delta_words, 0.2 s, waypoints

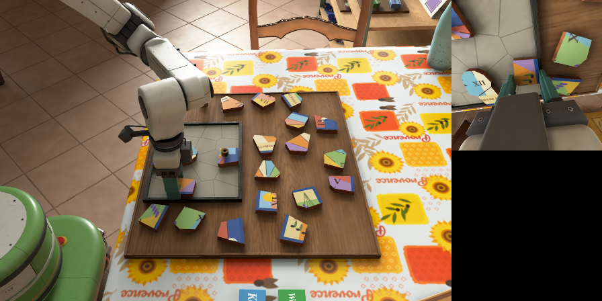R -144 724 685, 0 100 0, -3 0 -100, 50. Base. Camera 759, -3 68 74, 100 4 0

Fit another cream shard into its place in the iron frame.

R down 1 tipaway 0 open 17 B500500500
